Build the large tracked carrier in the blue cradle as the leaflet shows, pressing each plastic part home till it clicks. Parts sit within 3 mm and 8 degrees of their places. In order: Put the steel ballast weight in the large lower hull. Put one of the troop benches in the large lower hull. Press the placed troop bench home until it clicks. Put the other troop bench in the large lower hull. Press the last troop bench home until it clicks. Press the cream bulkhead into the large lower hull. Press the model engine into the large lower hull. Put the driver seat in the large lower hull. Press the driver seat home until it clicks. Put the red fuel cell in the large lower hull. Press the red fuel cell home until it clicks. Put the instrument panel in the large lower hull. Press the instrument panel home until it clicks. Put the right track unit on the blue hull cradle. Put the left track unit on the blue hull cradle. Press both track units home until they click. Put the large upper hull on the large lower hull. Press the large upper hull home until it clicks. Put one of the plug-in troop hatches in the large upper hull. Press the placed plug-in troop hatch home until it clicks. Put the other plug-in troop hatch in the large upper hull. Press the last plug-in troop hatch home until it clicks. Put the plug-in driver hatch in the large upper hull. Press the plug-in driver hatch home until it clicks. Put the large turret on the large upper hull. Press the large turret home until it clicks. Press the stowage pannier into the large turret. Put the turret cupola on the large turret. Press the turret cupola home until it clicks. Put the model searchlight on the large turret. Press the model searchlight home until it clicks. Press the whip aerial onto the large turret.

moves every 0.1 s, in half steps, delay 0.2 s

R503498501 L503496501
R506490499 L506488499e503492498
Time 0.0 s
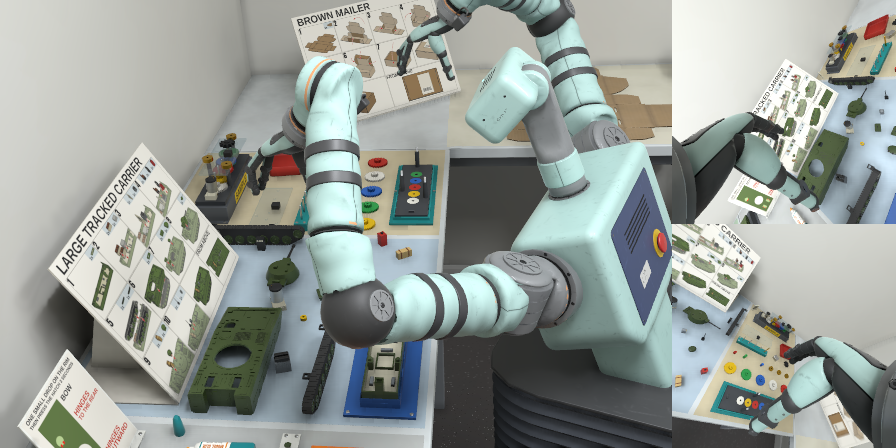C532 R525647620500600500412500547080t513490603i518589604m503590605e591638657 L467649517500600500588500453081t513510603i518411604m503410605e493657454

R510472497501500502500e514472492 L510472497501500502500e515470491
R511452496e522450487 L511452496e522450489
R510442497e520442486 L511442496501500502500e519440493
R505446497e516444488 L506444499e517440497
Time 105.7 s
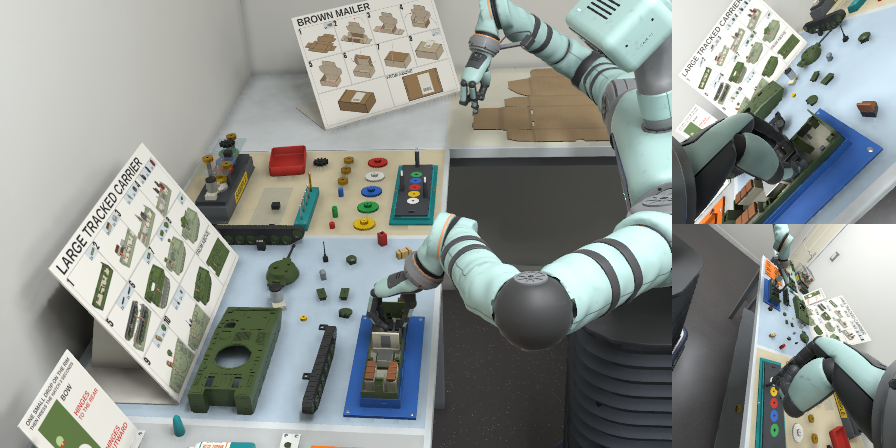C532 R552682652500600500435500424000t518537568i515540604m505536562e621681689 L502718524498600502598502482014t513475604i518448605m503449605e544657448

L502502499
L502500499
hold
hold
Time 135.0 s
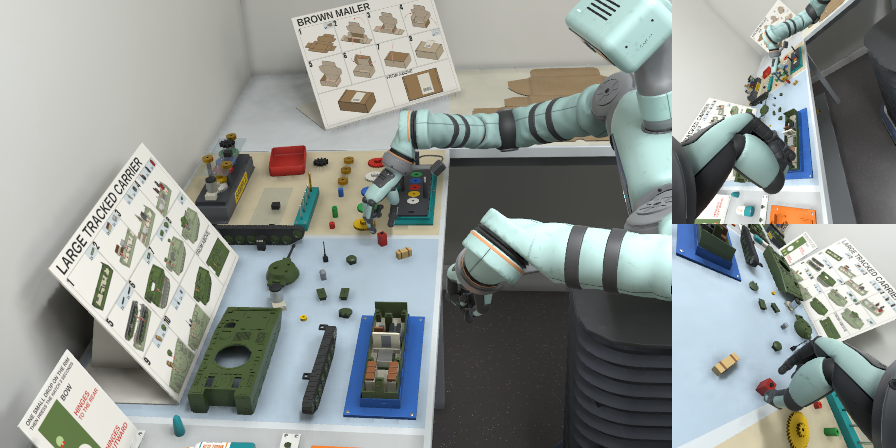C532 R500720606500600500413500450016t512519605i513559606m505537562e572700664 L528681478499600500541500409000t518463567i515459604m505463562e603635428

R503510501
R503506501
R503504501
hold
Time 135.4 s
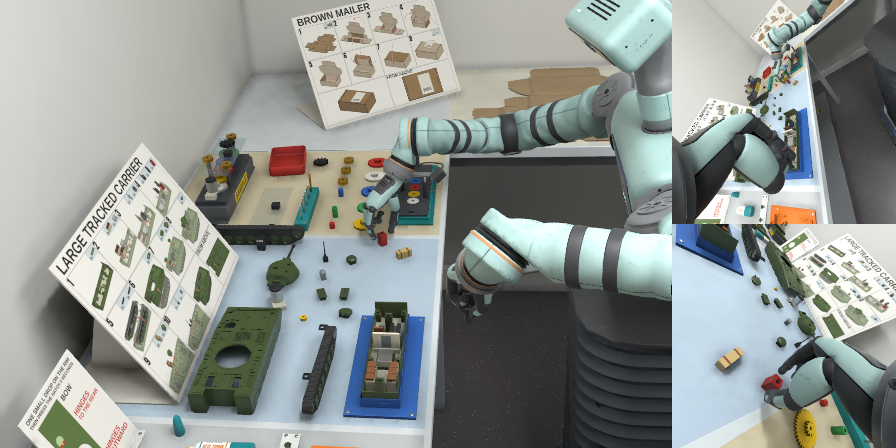C532 R500724606500600500413500451016t512519605i513559606m505537562e573703664 L528681478499600500541500409000t518463567i515459604m505463562e603635428

hold
Rt500504500i500496500
Rt500506500i500494500
Rt500506500i500494500
Rt500505500i500494500
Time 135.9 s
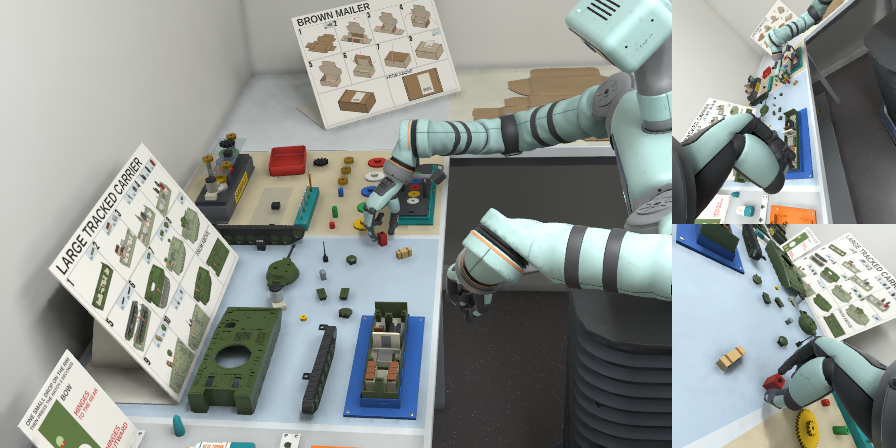C532 R500725606500600500413500451013t512521605i513557606m505537562e573703664 L528681478499600500541500409000t518463567i515459604m505463562e603635428

Rt500505500i500494500
Rt500505500i501494500
Rt500502499i500497499
Rt501505498i501494498m500500499
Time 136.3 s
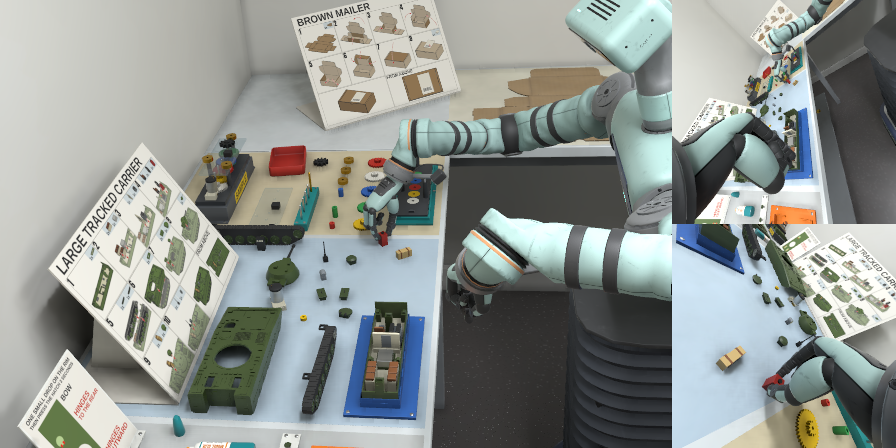C532 R500725606500600500413500451004t512527605i513551606m505537562e573703664 L528681478499600500541500409000t518463567i515459604m505463562e603635428

Rt501509497i501491497m500500497
hold
Rm500500497
Rm500500497
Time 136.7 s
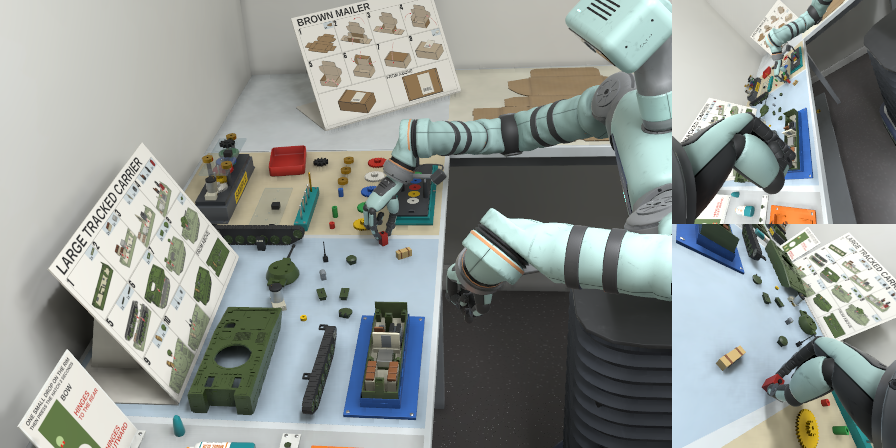C532 R500725606500600500413500451003t513527604i513550606m505537561e573703664 L528681478500600500541500409000t518463567i515459604m505463562e603635428

Rt501509497
hold
Rm500500497
R501494502
R501480502
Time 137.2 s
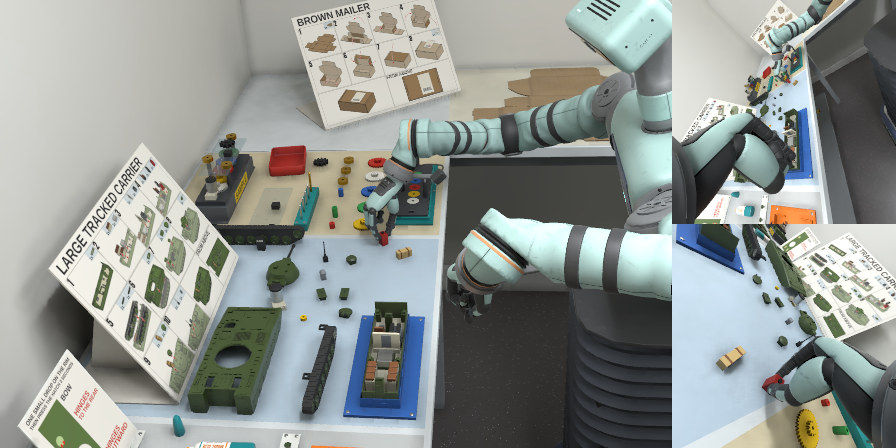C532 R500725606500600500413500451003t513528604i513550606m505537557e573703664 L528681478499600500541500409000t518463567i515459604m505463562e603635428

R503464501t501508498i502491497m500500498
R503442498500502500500e481474500
R502424492e473464497
R505424465500508500500e461458486
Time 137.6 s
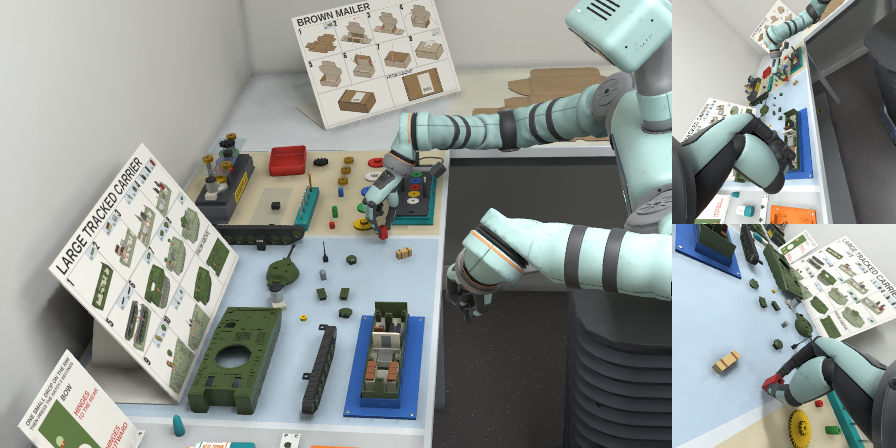C532 R500720606500600500413500451003t513528604i513549606m505537554e572701664 L528681478500600500541500409000t518463567i515459604m505463562e603635428

R506434436500518500500
R508458412500524500500 L503498501
R509482397499526503500
R508494393499526503500
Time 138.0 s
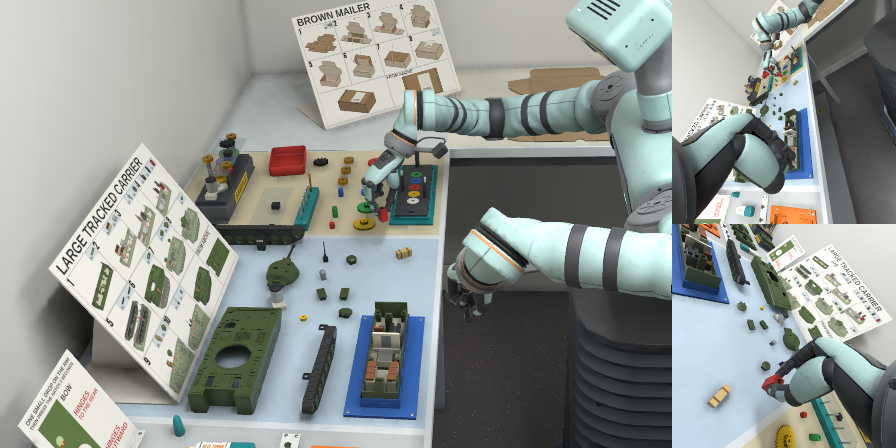C532 R501705596500600500408500460003t513527604i514549606m505537554e564692661 L528681478499600500541500409000t518463567i515459604m505463562e603635428

R508496393498528501500e445486412
R510496392498528501500e450484404
R511496393499528503500e458478397
R509496394499528503500e465476393
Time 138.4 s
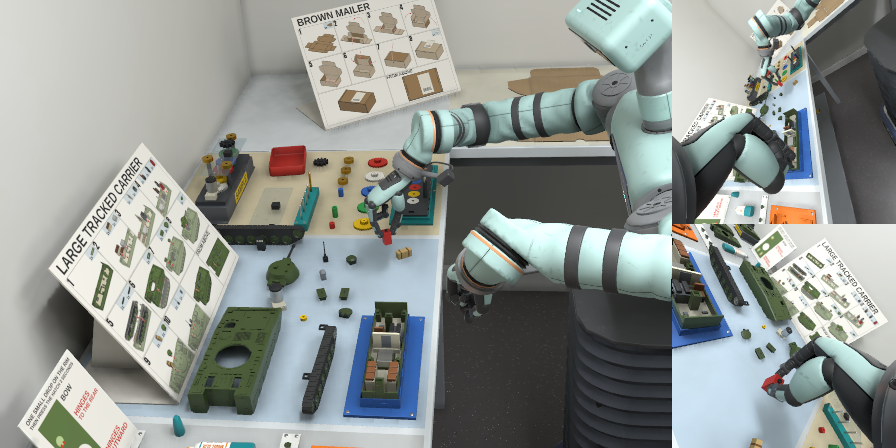C532 R502704575499600500403500477003t513527604i514549606m505537554e551687645 L528681478500600500541500409000t518463567i515459604m505463562e603635428

R509496394498528501500e474474390
R509498402498526501500e482474392
R510498411499524503500e494476399
R509504425498520501500
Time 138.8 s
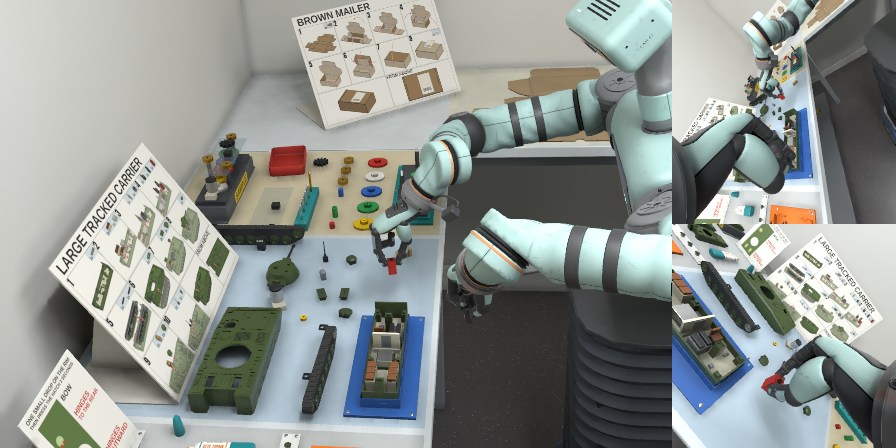C532 R503704548499600501400499501003t513527604i514549606m505537554e543681622 L528681478500600500541500409000t518463567i515459604m505463562e603635428

R507508442498516501500
R507516468
R505518488498502501500
R502514499
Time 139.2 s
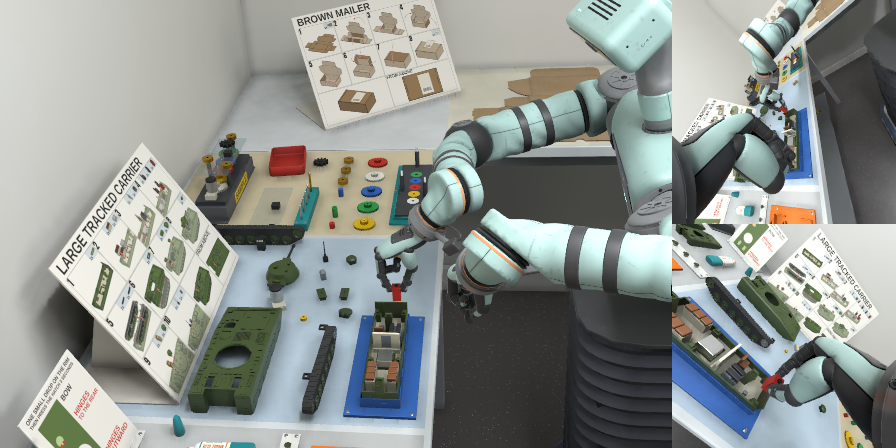C532 R504706533498600502401498515003t513527604i514549606m505537554e543677602 L528681478500600500541500409000t518463567i515459604m505463562e603635428

R502506503
R504500502500500500500t502509498m500501499
hold
hold
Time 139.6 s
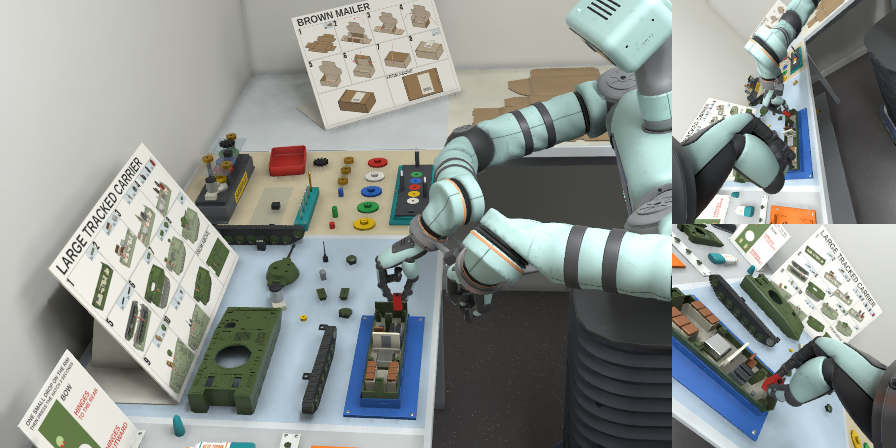C532 R504710532498600501401498515003t513527604i514549606m505537554e544679601 L528681478500600500541500409000t518463567i515459604m505463562e603635428

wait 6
R502496503
hold
hold
hold
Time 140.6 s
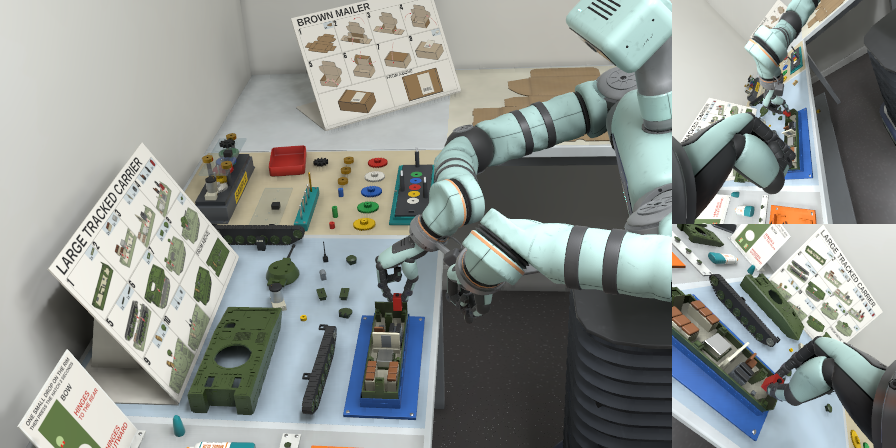C532 R504710532498600501401498515004t514527605i514549606m505538553e544679601 L528681478500600500541500409000t518463567i515459604m505463562e603635428

R505506504500502500500
R503516505502502499500
R503524505
R504528502
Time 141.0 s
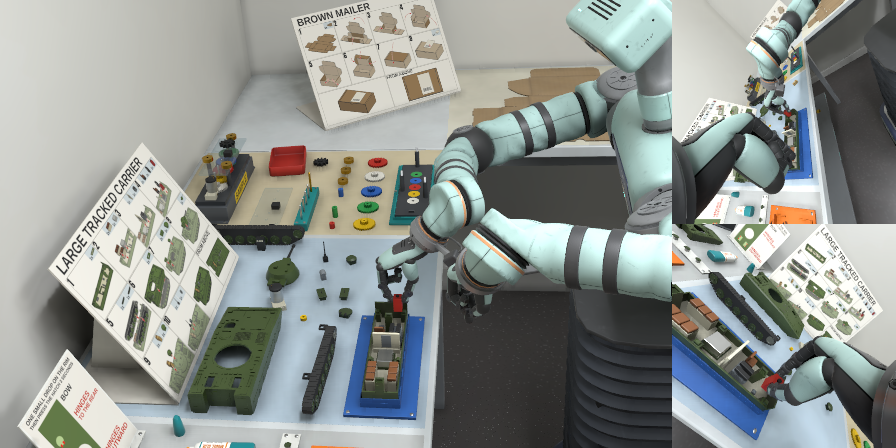C532 R505711532498600501401498516004t514527605i514549606m505538553e544679601 L528681478499600500541500409000t518463567i515459604m505463562e603635428

R503524501
R501518502
R502508503
hold
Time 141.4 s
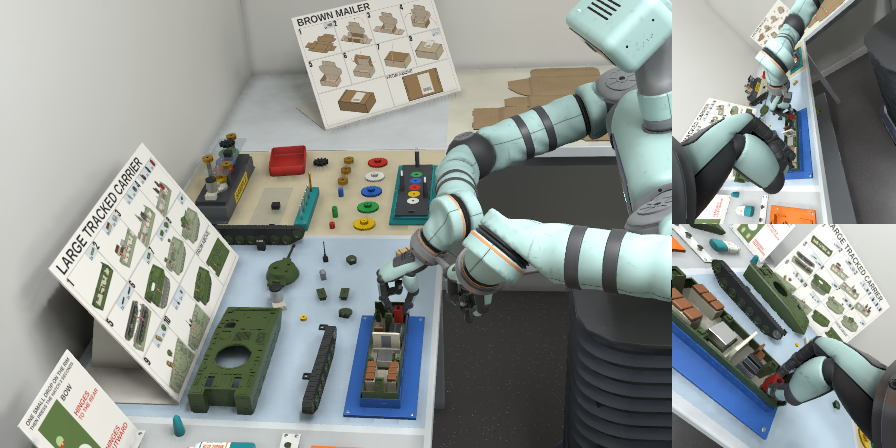C532 R505717533499600502401499516004t514527605i514549606m505538553e544683601 L528681478500600500541500409000t518463567i515459604m505463562e603635428

R503496501
hold
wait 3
R503500501
R503502501498498501500
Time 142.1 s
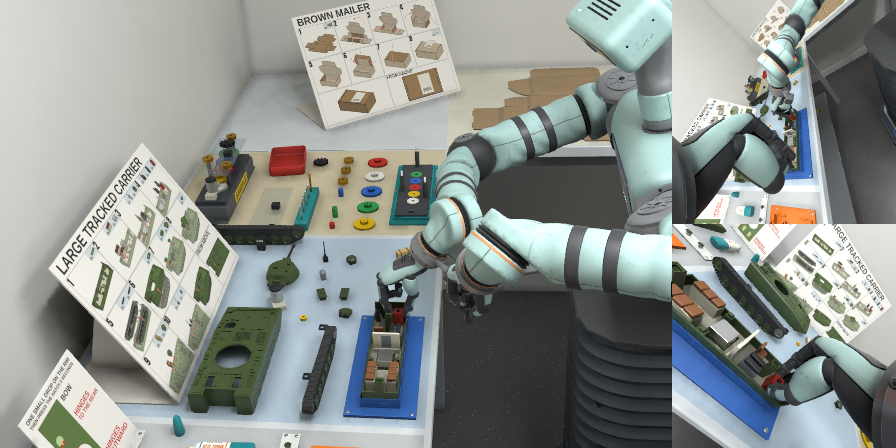C532 R505718533499600502401499516004t514527605i514549606m505538553e545683601 L528681478500600500541500409000t518463567i515459604m505463562e603635428

R503504501
R504504502
R504502502
R503500501
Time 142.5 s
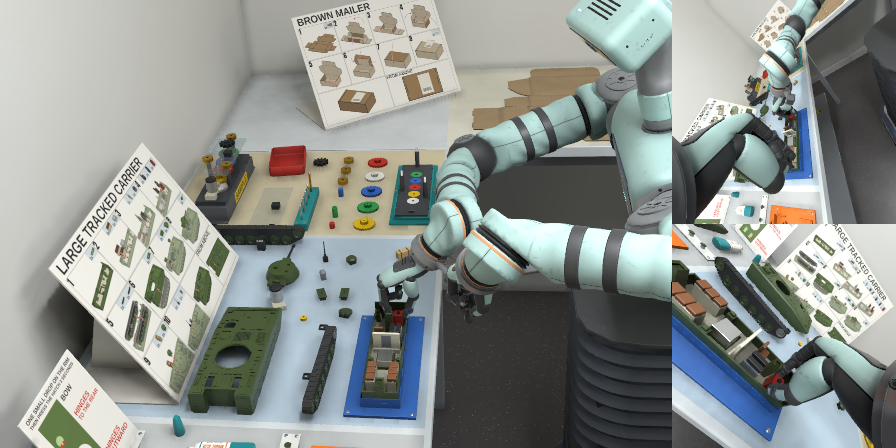C532 R505719532498600501401498515004t514527605i514549606m505538553e545684602 L528681478499600500541500409000t518463567i515459604m505463562e603635428

hold
R501498502
hold
hold
hold
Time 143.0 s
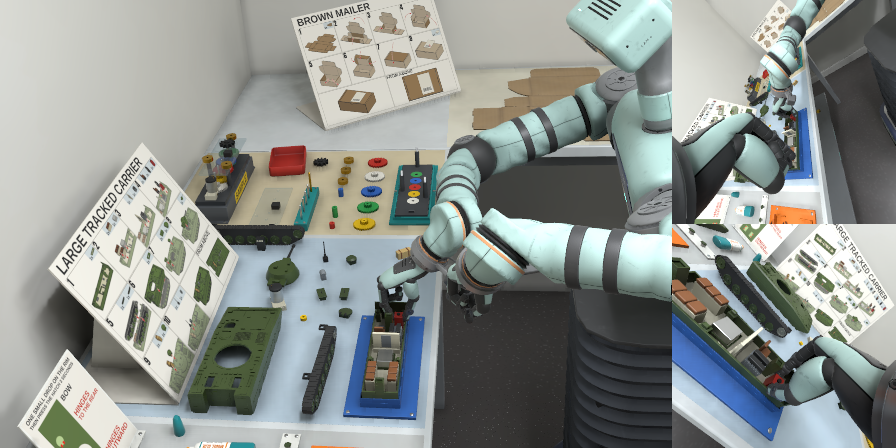C532 R505720532498600501401498515004t513527605i514549606m505538553e545685602 L528681478499600500541500409000t518463567i515459604m505463562e603635428

hold
Rt501507498i500494498
R503496501t500502499i500498499
Rt500499500i500501500
Rt500499500
Rt500498500i500502500
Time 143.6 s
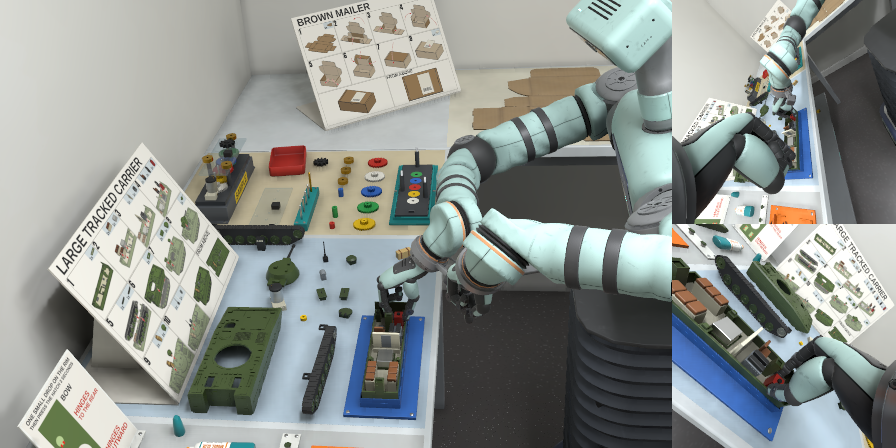C532 R505720532499600501401498515005t513527605i513550606m505538553e545684602 L528681478500600500541500409000t518463567i515459604m505463562e603635428

Rt500497500i500502500
Rt500495500i500506500m500500501
Ri500506500m500501503
Rt500499500i499506500m500499504
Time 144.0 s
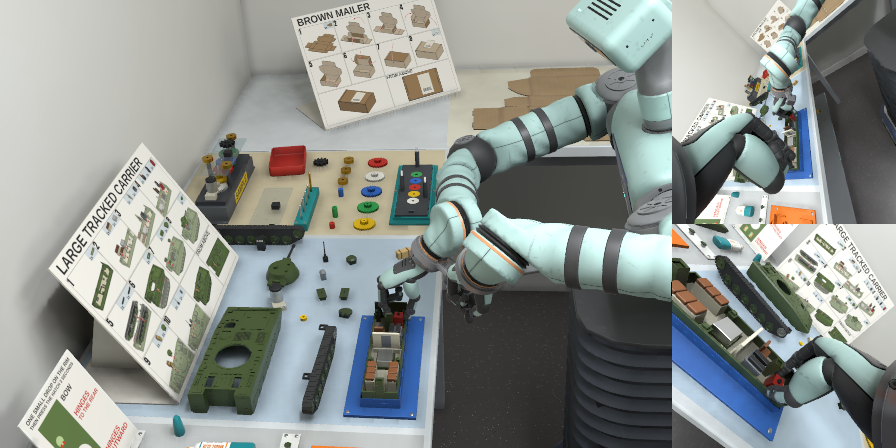C532 R505720532498600501401498515007t513525605i514552606m505538553e545684601 L528681478499600500541500409000t518463567i515459604m505463562e603635428

Ri499502500m500500505
Ri499499500m500500505
Rm500500503
Rm500500502
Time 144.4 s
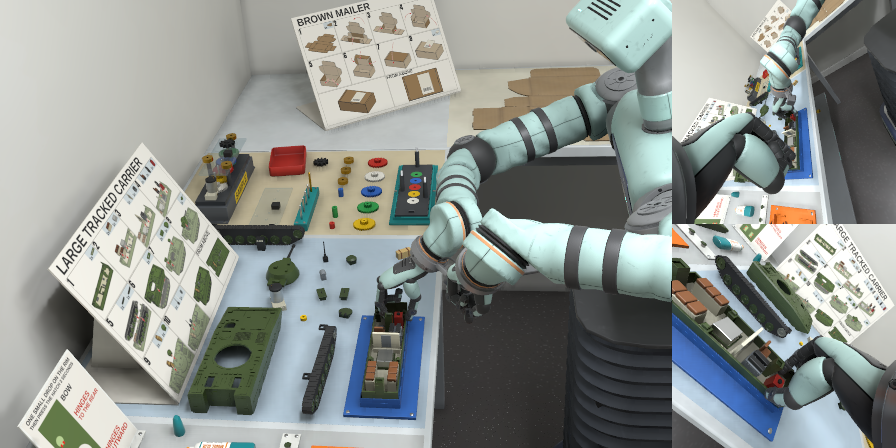C532 R505720532498600501401498515013t513522605i513558606m505538557e545684601 L528681478500600500541500409000t518463567i515459604m505463562e603635428

hold
Rm500500501
R504494502m500500501
R504484502
R502472503m500500501
R501466502
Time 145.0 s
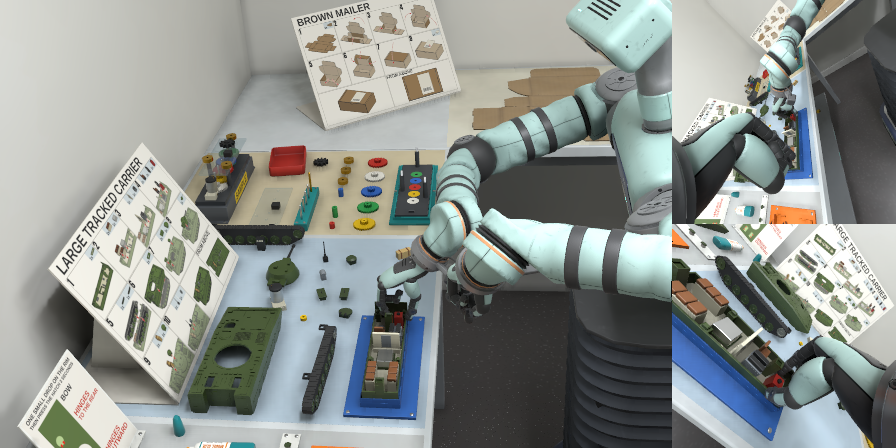C532 R505719532498600501401498515012t513522605i513556606m506538561e545684602 L528681478500600500541500409000t518463567i515459604m505463562e603635428

R503468501m500499501
R504480502
hold
R501496502m500500501
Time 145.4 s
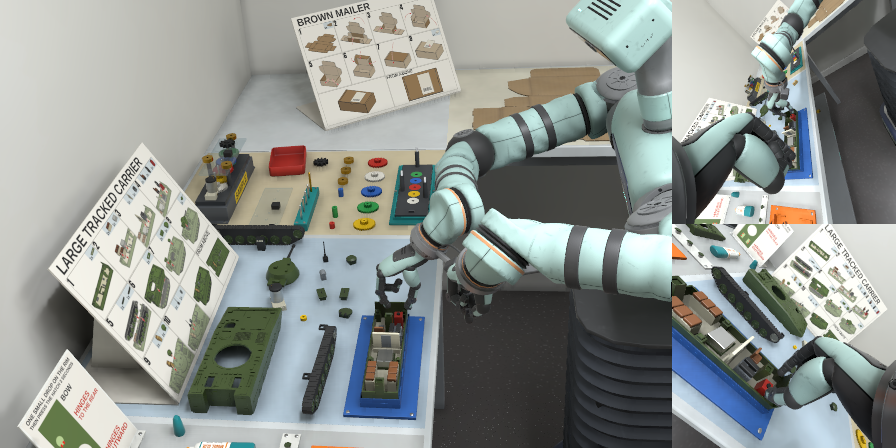C532 R505713532498600501401498515012t513522605i513556606m506537562e544681601 L528681478499600500541500409000t518463567i515459604m505463562e603635428

hold
hold
Rt512506500i500506500m499499504
Rt532520493i499532497m498508525
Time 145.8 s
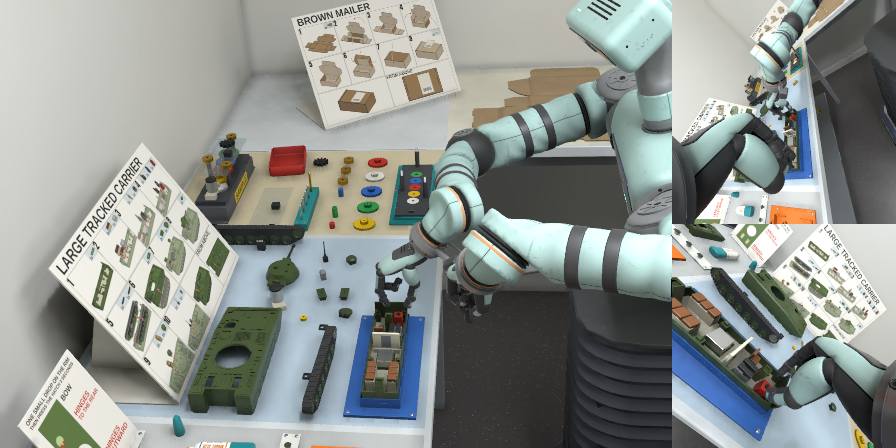C532 R504713532498600501401498515011t513522605i513556606m506537562e544681601 L528681478500600500541500409000t518463567i515459604m505463562e603635428

Rt541536480i503551487m496543542
Rt531547467i508552478m497581526
Rt504549462i509532482m500580500
Rt489534474i507514489
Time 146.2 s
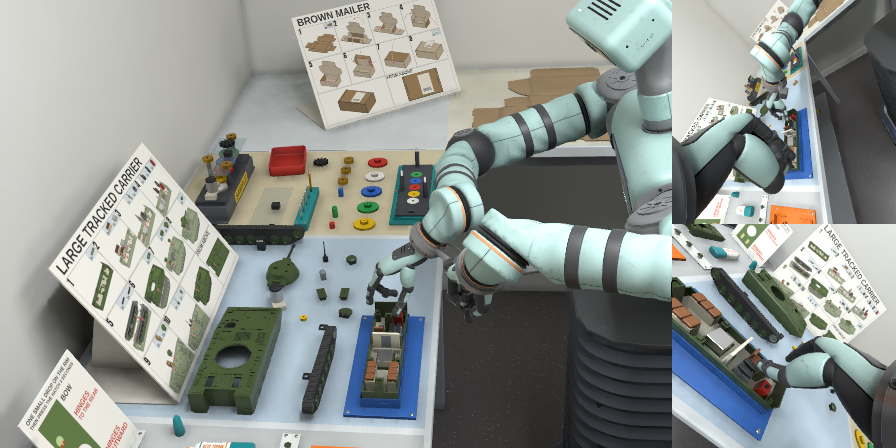C532 R505713532498600501401498515018t550546595i513595600m502557600e544681601 L528681478499600500541500409000t518463567i515459604m505463562e603635428

Rt490516487i504505495
Rt495503499i499494505m500502499
Rt498489507i493472518m499465515
Rt492476511i492444520m500426503
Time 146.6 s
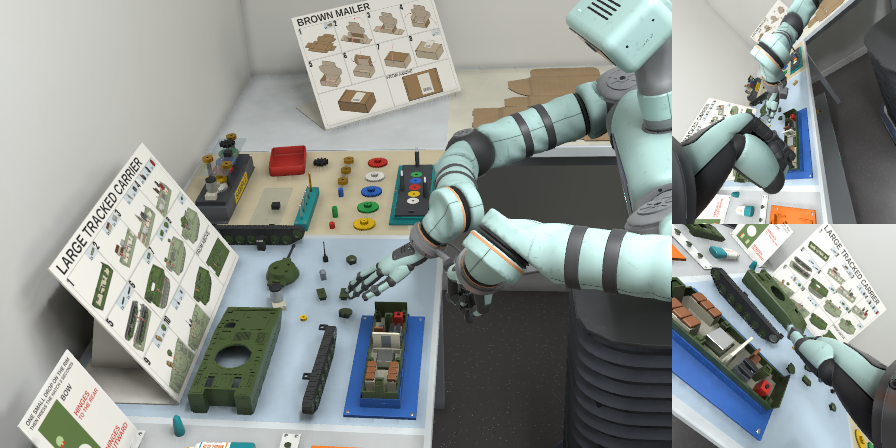C532 R505713532498600501401498515021t549586563i522616587m503624590e544681601 L528681478499600500541500409000t518463567i515459604m505463562e603635428

Rt482465507i495437511m502421472
Rt474463498i499452501m503449461
Rt480474496i502474496m502483472
Rt487484496i501491498
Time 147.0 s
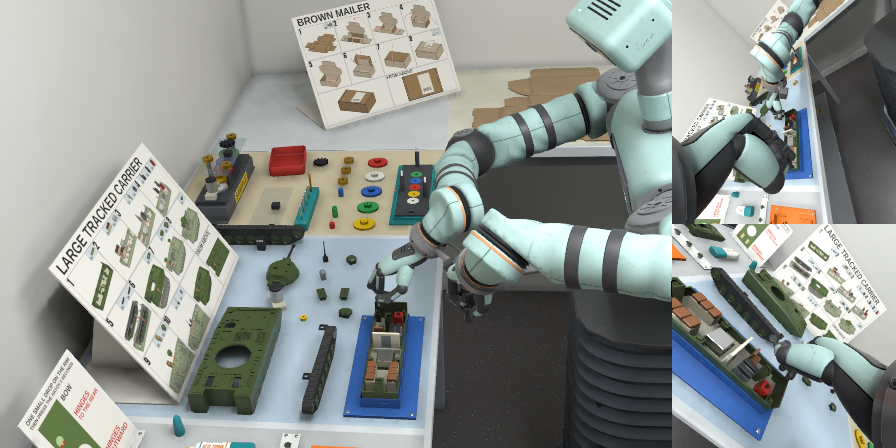C532 R504713532498600501401498515000t535560574i513557608m504544584e544681601 L528681478500600500541500409000t518463567i515459604m505463562e603635428

Rt495495497i500497499m500499494
R504498502t498498498i500498500
R504506507499500498500t498498499
R503514510498500497500i500498500
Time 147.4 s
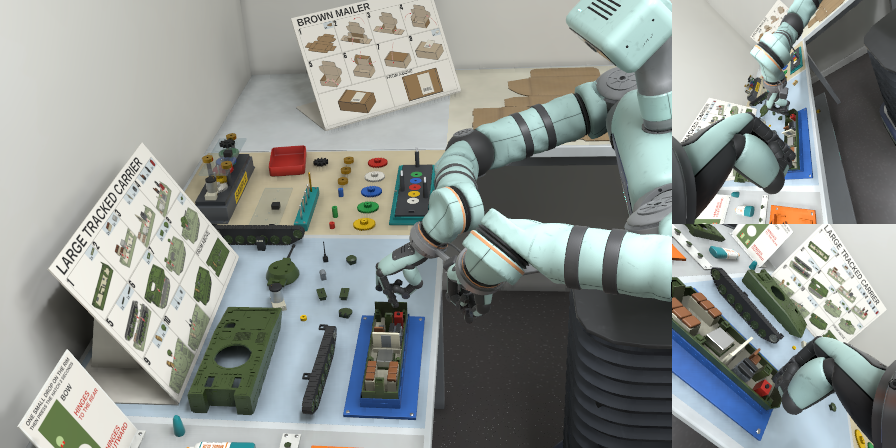C532 R505713532498600501401498515000t519539569i514541605m505537565e544681601 L528681478500600500541500409000t518463567i515459604m505463562e603635428

R504514507i500499500
R504510502
R503508501498500501500
R503508501
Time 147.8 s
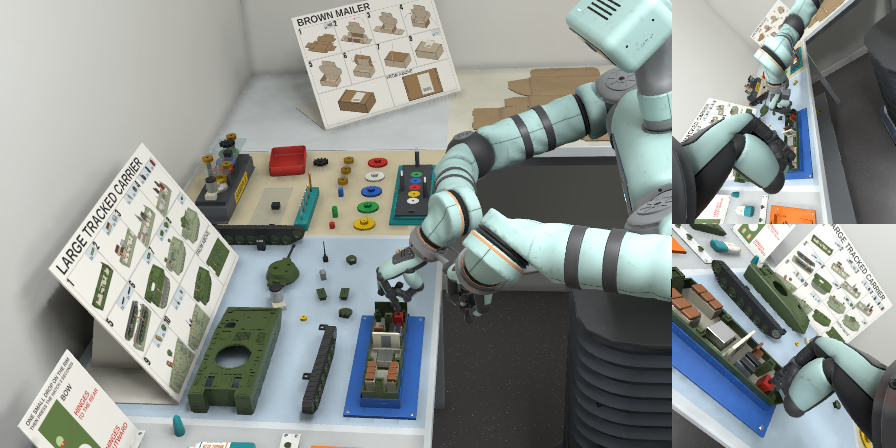C532 R505716534500600500401500515000t517538568i514540605m505536563e544683603 L528681478500600500541500409000t518463567i515459604m505463562e603635428

R503510501
R503514501
R503516501i500503501
R503520501
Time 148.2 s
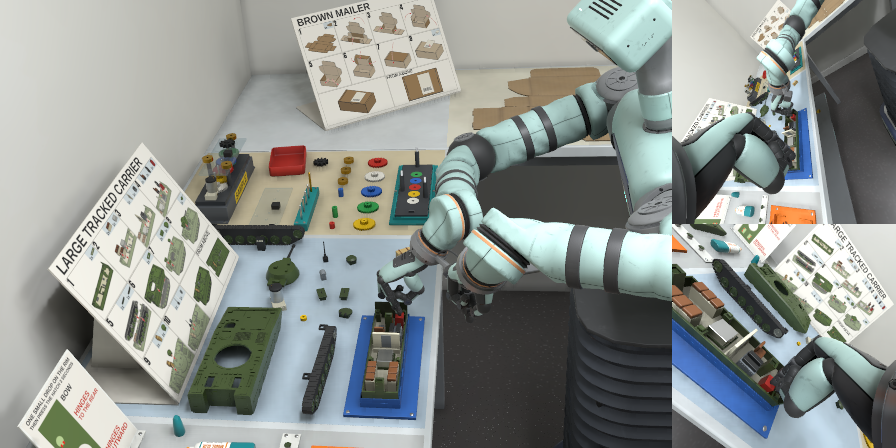C532 R505718533499600500401499515000t517537568i515539604m505536563e544684603 L528681478499600500541500409000t518463567i515459604m505463562e603635428

R504520500501500497500
Ri499503501
Ri499504502
hold
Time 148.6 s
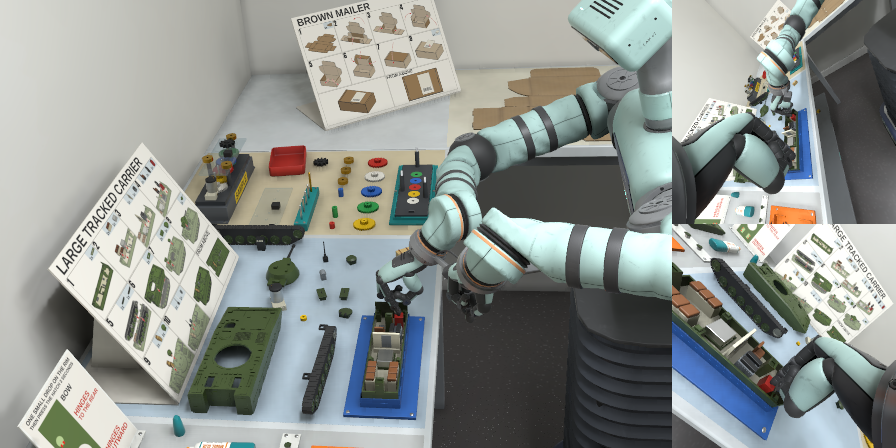C532 R504718534499600500401499515000t517537568i515538604m505536563e545684603 L528681478499600500541500409000t518463567i515459604m505463562e603635428

Ri499505502
hold
R504520500
R504522500i499506502
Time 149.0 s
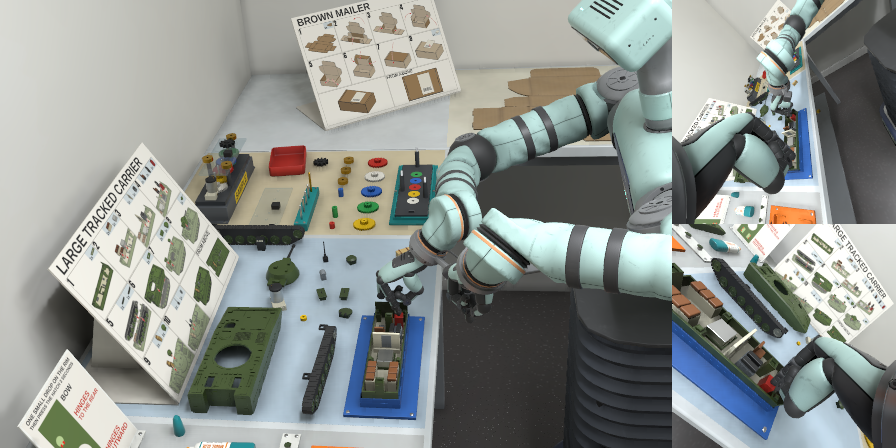C532 R504718534499600500401499515000t517537568i515538604m505536563e545684603 L528681478499600500541500409000t518463567i515459604m505463562e603635428

R504524500i499506502
R507526500
Ri499507502
R504526500i499508502
hold
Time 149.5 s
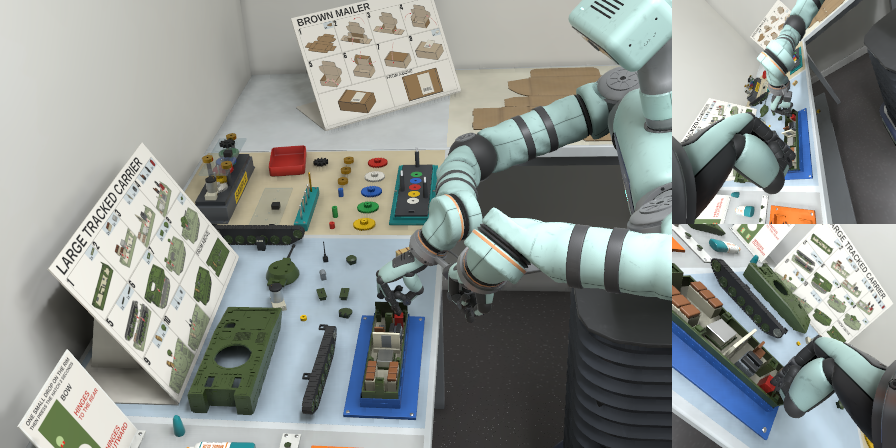C532 R505718534499600499401499515000t517537568i515538604m505536563e545684603 L528681478499600500541500409000t518463567i515459604m505463562e603635428

Ri499507502
hold
R504522500
R504508500
R504494500
R504486500i498508502
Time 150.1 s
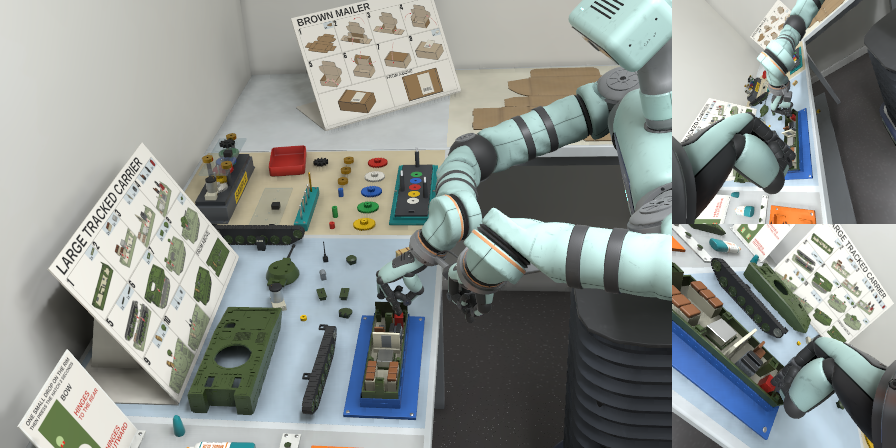C532 R505718534499600499401499515000t517537568i515538604m505536563e545684603 L528681478499600500541500409000t518463567i515459604m505463562e602635428

R504478502i498509502
R507474503i499504501
R505476501i500499500
R503486501i500498499
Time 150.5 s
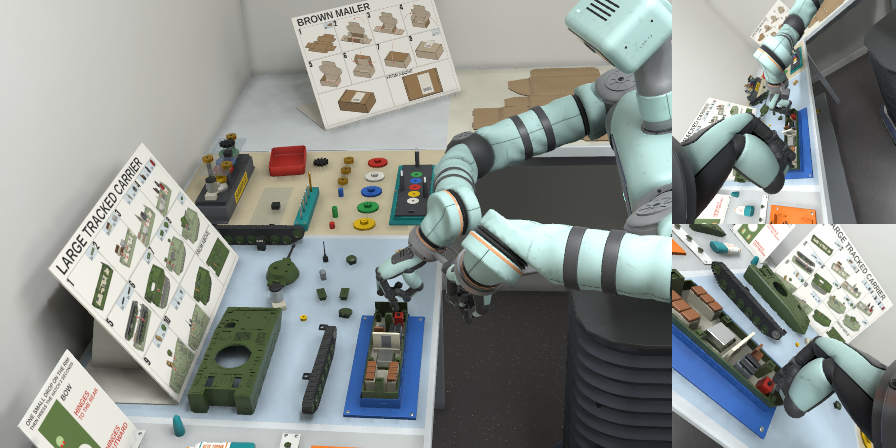C532 R505715533500600500401500515000t517537568i514543605m505536563e544683603 L528681478500600500541500409000t518463567i515459604m505463562e603635428

Ri500498499
Ri500499500
hold
hold
